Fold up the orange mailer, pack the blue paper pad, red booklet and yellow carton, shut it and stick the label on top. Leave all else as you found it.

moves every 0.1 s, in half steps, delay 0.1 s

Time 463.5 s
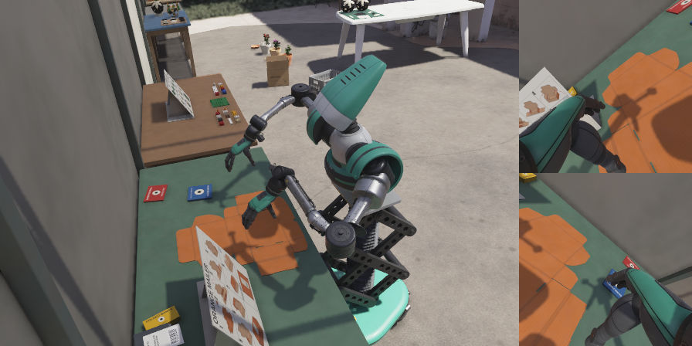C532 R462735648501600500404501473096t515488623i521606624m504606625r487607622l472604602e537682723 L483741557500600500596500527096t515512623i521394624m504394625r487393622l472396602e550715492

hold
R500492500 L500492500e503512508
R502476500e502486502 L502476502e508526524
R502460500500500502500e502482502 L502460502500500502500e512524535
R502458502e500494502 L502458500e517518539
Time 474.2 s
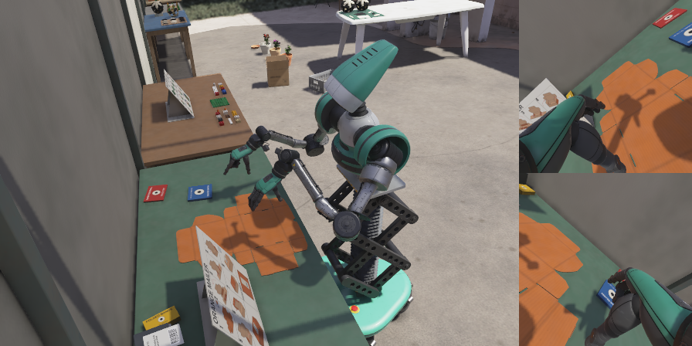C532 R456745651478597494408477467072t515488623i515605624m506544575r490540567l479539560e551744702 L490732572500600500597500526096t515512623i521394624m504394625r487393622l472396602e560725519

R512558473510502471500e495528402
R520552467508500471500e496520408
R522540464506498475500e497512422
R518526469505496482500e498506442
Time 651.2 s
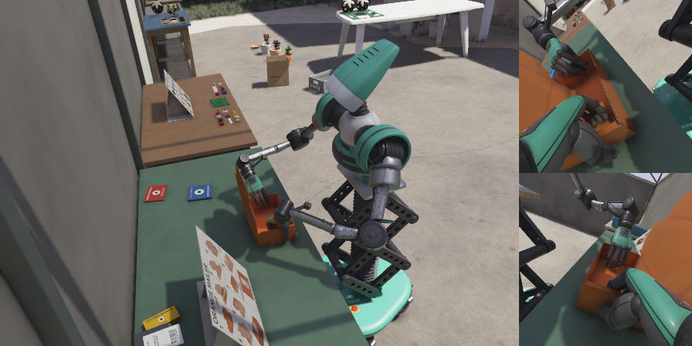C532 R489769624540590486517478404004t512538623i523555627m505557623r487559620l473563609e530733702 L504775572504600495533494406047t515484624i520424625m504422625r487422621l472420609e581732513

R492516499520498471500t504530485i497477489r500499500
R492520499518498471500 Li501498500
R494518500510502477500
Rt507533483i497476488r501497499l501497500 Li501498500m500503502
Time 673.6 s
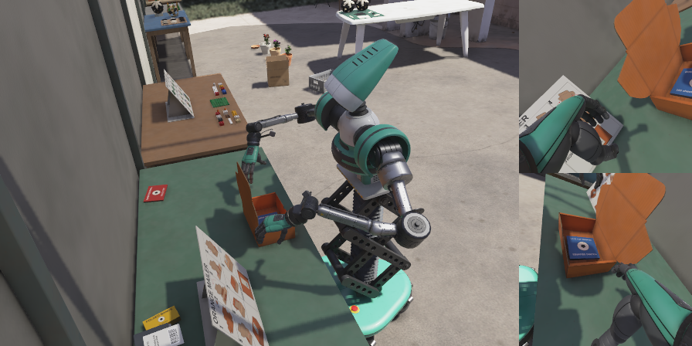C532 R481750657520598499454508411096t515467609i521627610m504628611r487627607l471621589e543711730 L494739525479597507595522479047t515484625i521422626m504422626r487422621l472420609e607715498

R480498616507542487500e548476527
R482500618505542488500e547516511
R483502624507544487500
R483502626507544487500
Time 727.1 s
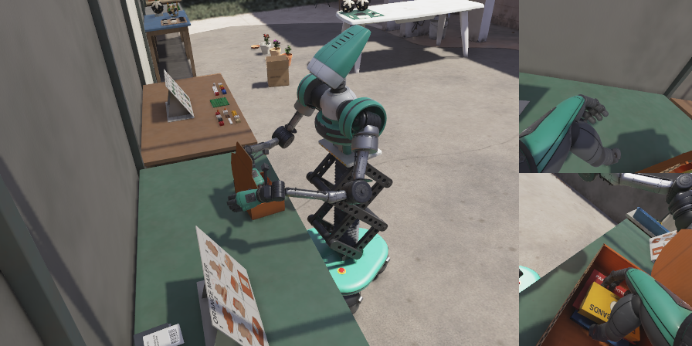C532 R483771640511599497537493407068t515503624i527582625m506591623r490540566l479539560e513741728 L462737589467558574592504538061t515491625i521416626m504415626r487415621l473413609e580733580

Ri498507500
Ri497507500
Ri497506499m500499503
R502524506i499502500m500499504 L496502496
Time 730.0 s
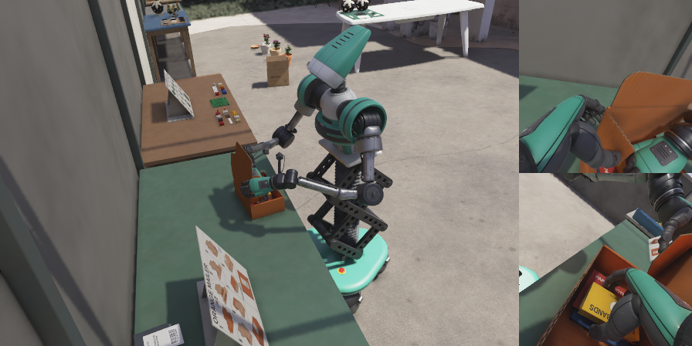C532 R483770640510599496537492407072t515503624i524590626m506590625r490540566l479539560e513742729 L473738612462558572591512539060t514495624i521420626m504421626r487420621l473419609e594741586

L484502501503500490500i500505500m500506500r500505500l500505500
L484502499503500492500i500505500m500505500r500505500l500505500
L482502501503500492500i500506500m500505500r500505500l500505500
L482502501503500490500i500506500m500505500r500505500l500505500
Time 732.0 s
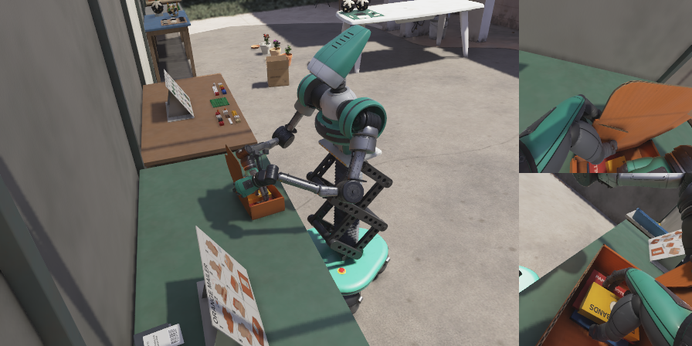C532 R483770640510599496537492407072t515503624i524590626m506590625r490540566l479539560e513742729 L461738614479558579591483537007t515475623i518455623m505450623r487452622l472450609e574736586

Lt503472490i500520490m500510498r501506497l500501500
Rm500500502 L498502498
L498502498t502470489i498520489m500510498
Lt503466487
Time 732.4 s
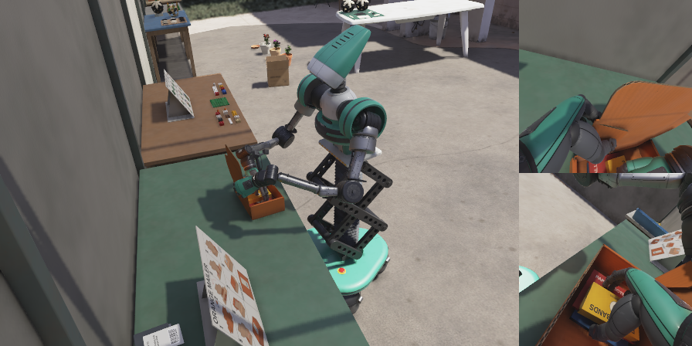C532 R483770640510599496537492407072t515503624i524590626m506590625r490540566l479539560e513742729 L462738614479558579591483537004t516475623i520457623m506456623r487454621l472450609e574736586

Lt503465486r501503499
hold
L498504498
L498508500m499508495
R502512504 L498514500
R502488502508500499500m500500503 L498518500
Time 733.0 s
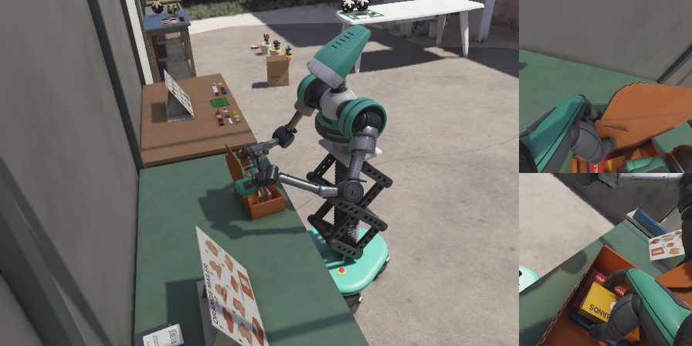C532 R483770640510599496537492407072t515503624i524590626m506590625r490540566l479539560e513741729 L462738614479558579591483537004t516475624i520458623m506456624r488454621l472451609e574736586

R500464498502500500500 L500520500
R498444496498498500500m501499500 L502524502
R498450498498498500500m500499498 L502526502
R498476498 Lt503464486i498515491m502507496r501503498
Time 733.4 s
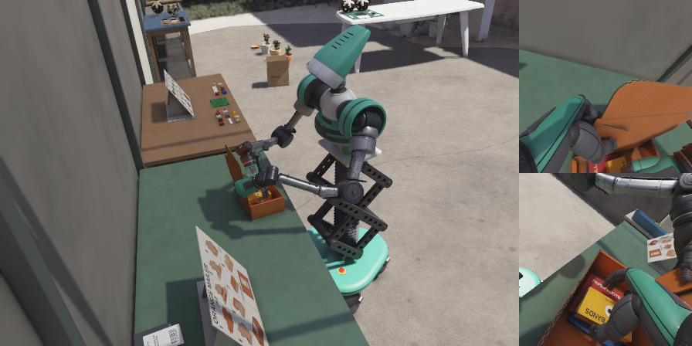C532 R484764640510599496537493407072t515503624i524590626m506590628r490540566l479539560e511740728 L461738614478557579591483537003t516475624i520458623m503456623r488455621l472451609e574737586

hold
hold
hold
hold
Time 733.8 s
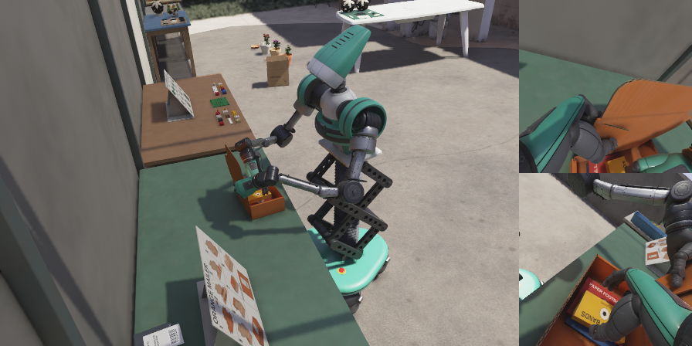C532 R484761640510599496537493408072t515503624i524590626m506590626r490540566l479539560e511740728 L461738614479557579592483537004t517475624i520457623m503456623r488455620l472451609e574737586

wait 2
R496500498
hold
R498502498
R498502498
R496496502t500504500i500498500m500497500
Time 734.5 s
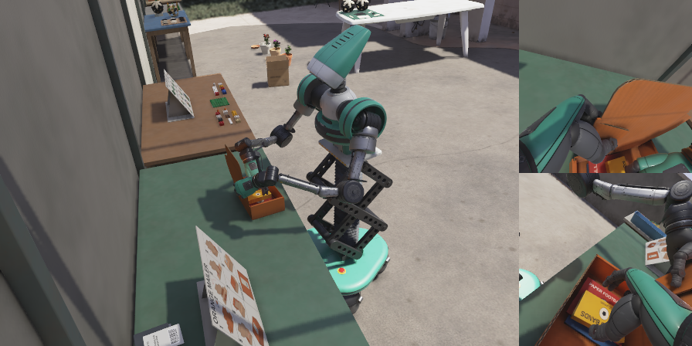C532 R484761640510599496538493408072t515503624i524590626m506590626r490540566l479539560e510740728 L461738614479557579592483537004t517475624i520457623m503456623r488455620l472451609e574737586

R487462519496502498500t500506500i500496500m500495500
R479432544490504499500
R465440575484504497500t500502500i500499500m500499499
R453464600480506495500t500506500i500497500m500497499r500500498l500501498e515508569
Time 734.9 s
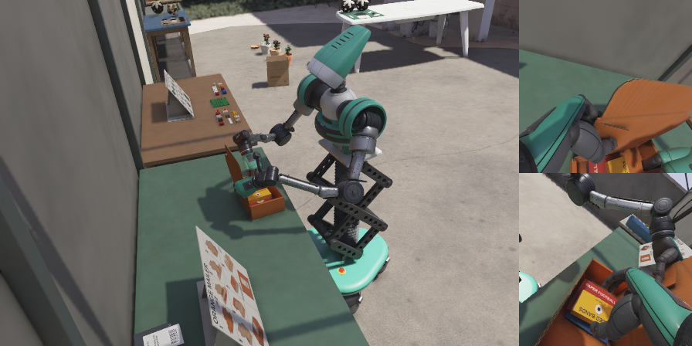C532 R481751646510599491536487408062t515509624i523586626m506585626r490540566l479539560e509739731 L461738614479557579592483537004t517475624i520457623m503456623r488455620l472451609e574737586

R448478610478506496500t500501500i500500499m500499500r499500500l500500499e523510573
R448480612478506496500t500505500i500498500m500497500r500500499l500500499e523506569
R448480612478508496500t500498500m500501500r500500501l500500501
R448480610477508494500m500501500
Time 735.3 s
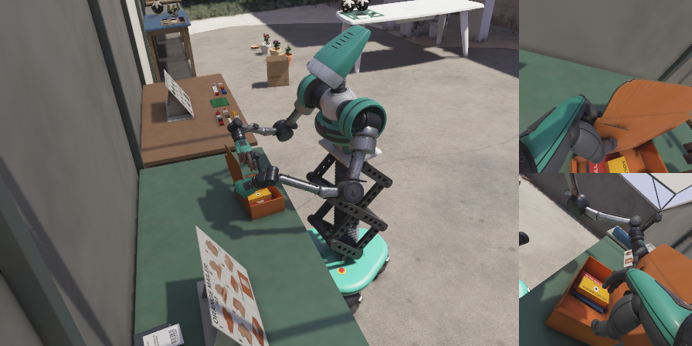C532 R471745669512596473531471409057t515512624i523585625m506583625r490540565l479539559e513740746 L461738614479557579592483537004t517475624i520457623m503456623r488455620l472451609e574737586

R445480606481514487500
R445480598486524479500
R447484576494532470500
R449488552499538464500
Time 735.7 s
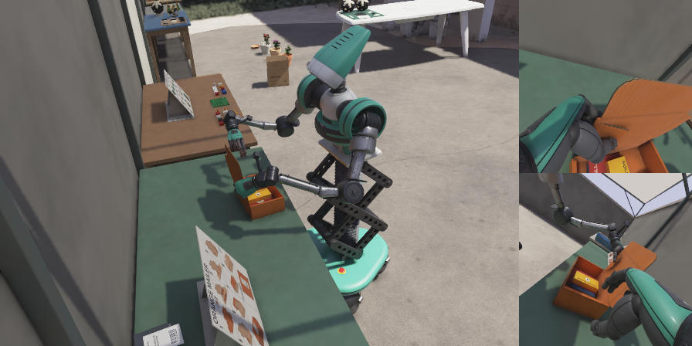C532 R460740690517590459514457411060t515510624i523584626m506584625r490540566l479539560e516739756 L461738614479557579592483537004t517475624i520457623m503456623r488455620l472451609e574737586

R452490531503540462500
R451492519503540462500
R451494509503540462500
R450498502501540462500
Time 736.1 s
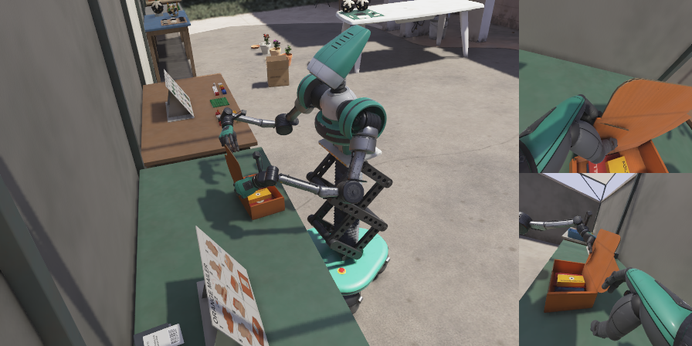C532 R450737697529583453475459412060t515510624i523584626m506584625r490540566l479539560e515737758 L461738614479557579592483537004t517475624i520457623m503456623r488455620l472451609e574737586

R449500490501540462500
R451502481501540462500
R450502471501540464500
R447504464501540464500
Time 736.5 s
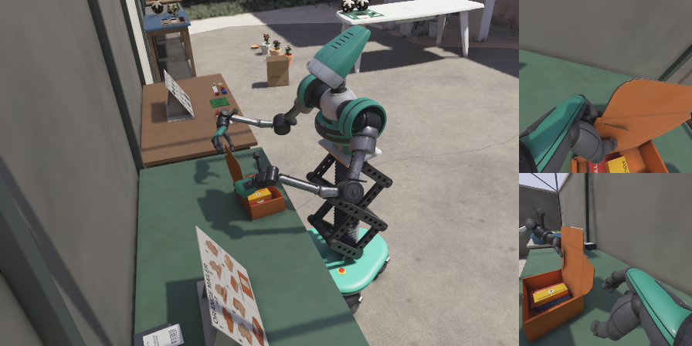C532 R440736694537574444441472425060t515510624i523584626m506584625r490540566l479539560e512736757 L461738614479557579592483537004t517475624i520457623m503456623r488455620l472451609e574737586

R447506454501542462500
R448508446503542462500
R449510433501540464500
R457508425502538466500
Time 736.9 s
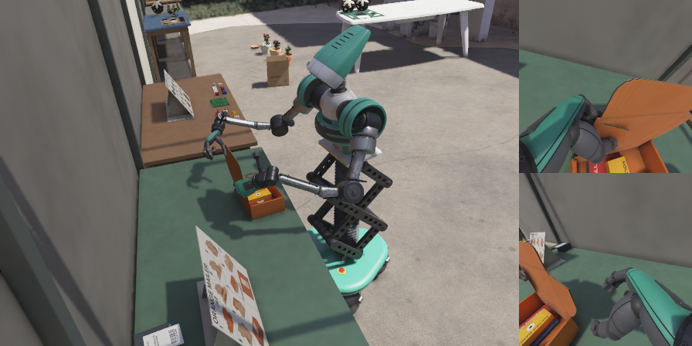C532 R429737684538564433416493447060t515510624i523584626m506584625r490540566l479539560e509735751 L461738614479557579592483537004t517475624i520457623m503456623r488455620l472451609e574737586

R488506417502528476500
R524502418501516490500
R551502448
R563498484500502500500
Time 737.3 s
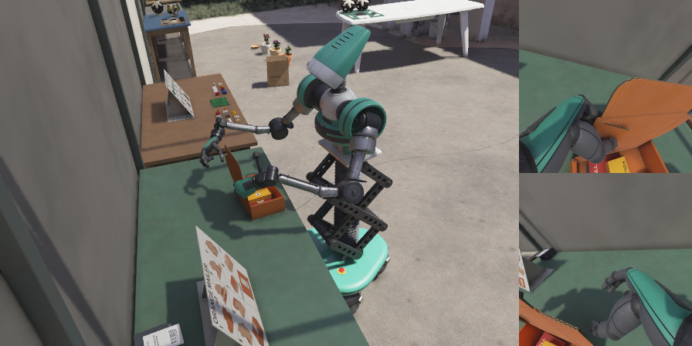C532 R429738667534559427408507462060t515510624i523584626m506584625r490540566l479539560e507736744 L461738614479557579592483537004t517475624i520457623m503456623r488455620l472451609e574737586

R566496501
R568498497t501499500
R565498479
R555500462t501494500e530520492
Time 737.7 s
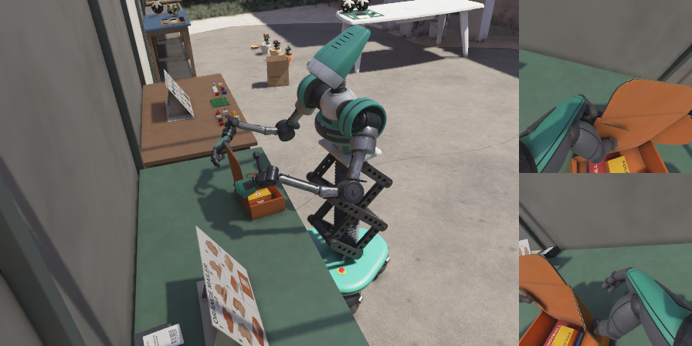C532 R444737667534559427407506463056t514513624i523584626m506584625r490540566l479539560e516742749 L462738614479557579592483536004t517475624i520457623m503456623r488455620l472451609e575737586

R542502443
R528502438t502493501
R513502457
hold
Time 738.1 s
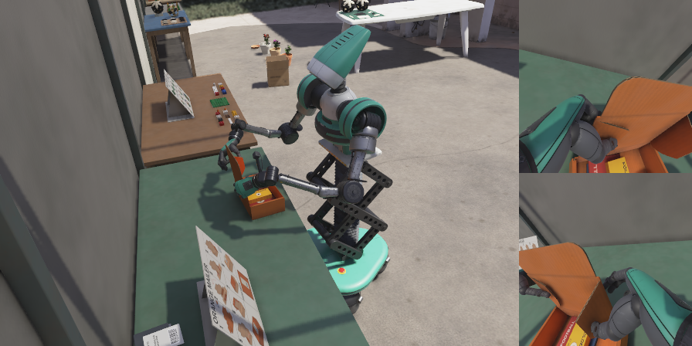C532 R452737656534559427408507462062t514507624i523584626m506584625r490540566l479539560e520745745 L461738614479557579592483536004t517475624i520457623m503456623r488455620l472451609e574737586

R500500496
Rt503500500 L502524502
R498502496t502500500i500498500m500497500
R498502494t501503500i500496500m500495500
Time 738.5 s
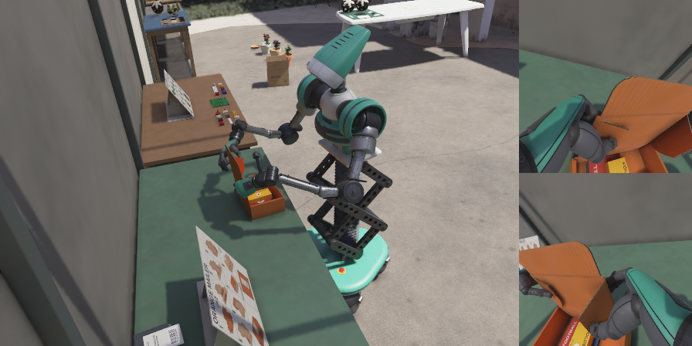C532 R452736655534559427408507462064t514506625i523584626m506584625r490540566l479539560e520745744 L461738614479557579592483536004t517475623i520457623m503456623r488455620l472451609e574737586

R497502492500500498500i500496500m500495500
R497502490t501499500i500495500m500495500
R497502490502502498500i500495500m500495500 Lr500502499
R497502490502502498500i500495500m500495500
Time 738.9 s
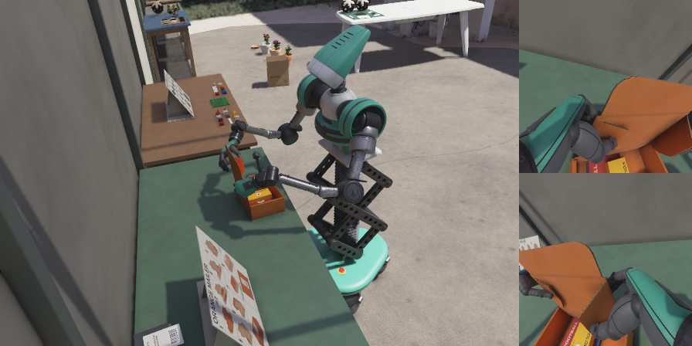C532 R452736654535559427408507462058t514506625i523579626m506578625r490540566l479539560e520745744 L461738614479557579592483537004t517475623i520457623m503456623r488455620l472451609e574737586

R497502490502502496500i500495500m500495500
R497502490i500494500m500495500
R497502490i500494500m500495500
R497502490i500494500m500495500
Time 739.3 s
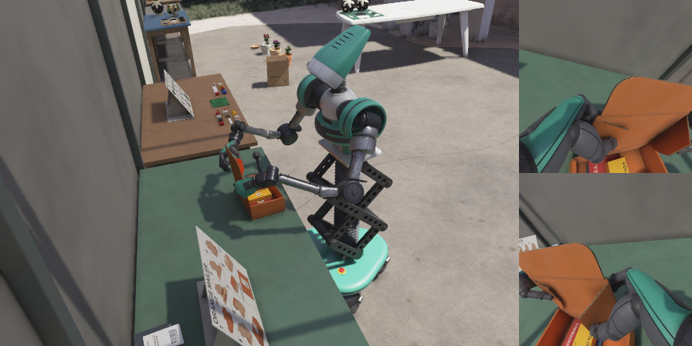C532 R452737653535559427408510463053t514505625i523572626m506572625r490540566l479539560e519745742 L461738614479557579592483537004t517475623i520457623m503456623r488454621l472451609e574737586

R497502490502502498500i500494500m500495500
R499502490502502496500i500494500m500495500
R499502490i500494500m500495500
R497502490i500494500m500495500
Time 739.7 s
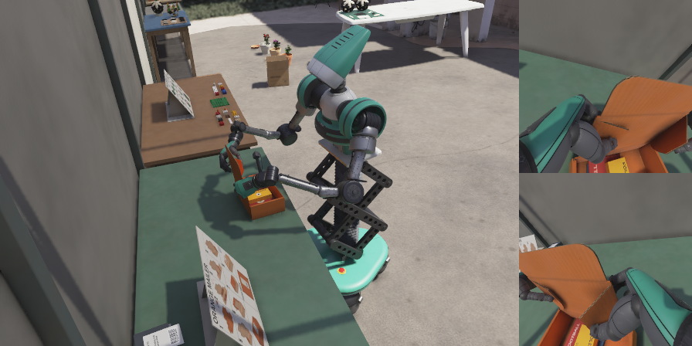C532 R452737651536559427407511464046t514504625i523565626m506566625r490540566l479539560e518744741 L461738614479557579592483537004t517475623i520457623m503456623r488454621l472451609e574737586

R497502490500502498500i500494500m500495500
R497502490i500494500m500495500
R497502490502500498500i500494500m500495500
R497502490502500498500i500494500m500495500
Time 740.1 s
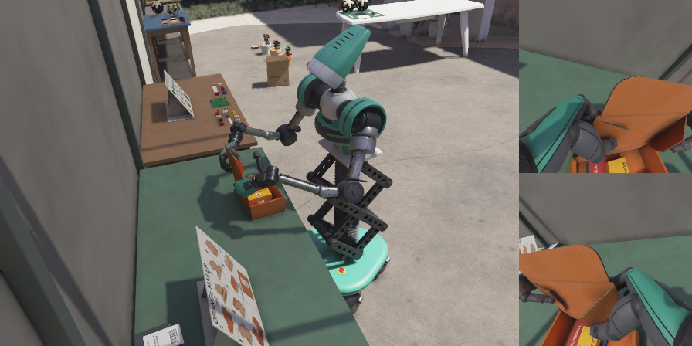C532 R452737649536558427407512464040t514504625i524558626m506560625r490540566l479539560e518744740 L461738614479557579592483537004t517475623i520457623m503456623r488454621l472451609e574737586

R497502490502502498500i500494500m500495500
Ri500496499m500495500
Ri500499499m500495500
Rt501510500i499493498m500497498l500500499
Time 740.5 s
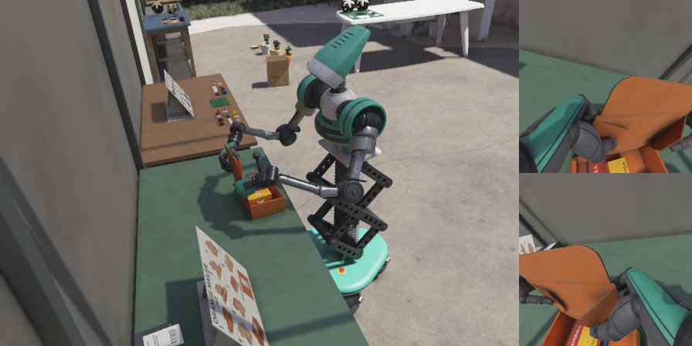C532 R452737649536559427407514465035t514504625i524553626m506554626r490540565l479539560e517744739 L461738614479557579592483537004t517475623i520457623m503456623r488454621l472451609e574737586

Rt502526498i497486495m499492495r500500498l500500498
Rt503540493i494480491m499486490r500500497l501500497
Rt503537491i493479489m499484489
Rt502530490i492481490m499484492r500500497l501501497
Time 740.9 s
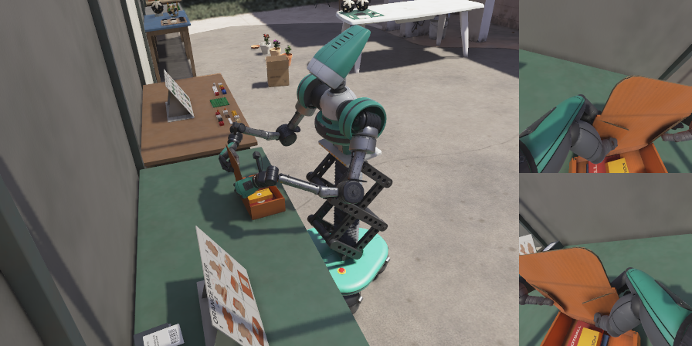C532 R452737648536559427407514465005t515526623i524546624m504546621r490540563l479539557e517744739 L462738614479557580592483536004t517475623i520457623m503456623r488454621l472451609e575737586

Rm499483494
Rt502527490i493482490m499484494r500500497l500500498
Rr500501497l500500498
R502500496t502529489l500500498 Lt501472491i498512494m502506497
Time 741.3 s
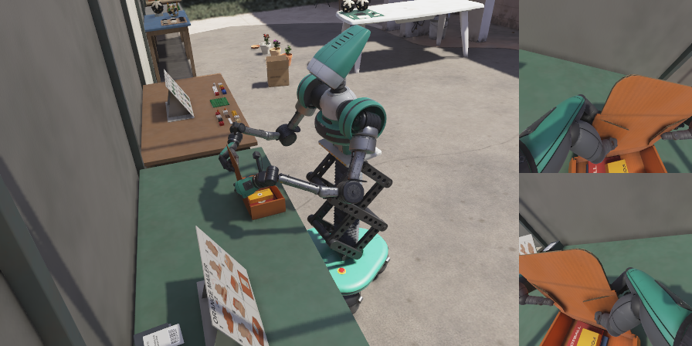C532 R452737648536559427407514465003t515525624i523544623m506543623r490540560l479540555e517744739 L462738614479557580592483536004t517475623i520457623m503456623r488454621l472451609e575737586

R502504496 L500518498t500490498i499504498m501502499r500501500
R502508498i494484491r500501498l500501498 L500512498498500498500t500501500i500499500m500499500r500499500l500499500
R504510498 L502506496498500502500t500501500i500498500r500499500l500498500
R504514498 L507502491498502506500t499501500m499498500r500498500l500497500
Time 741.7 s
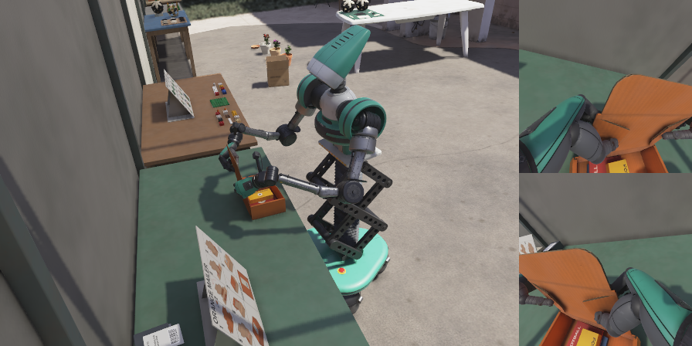C532 R452737648536559427407513465003t515525623i522543623m506542622r490541557l478541552e517744739 L462739614479557579592483536007t518477624i520456623m504455624r488453621l472450609e574737586

R504516498t501530489i494486492r499501499l500501499 L519496483497504510500t499501500i500498500m499498500r500497500l500497500
R504520498 L528496474493506515500t499503500i500490502m498492500r500492500l500493500
Ri495488493m498489493r499501499 L537496457493506515500t498507500i501480501m498483500r500482500l500485500
L540494443493506515500t497511500i501470500m500474499r500472500l500480500
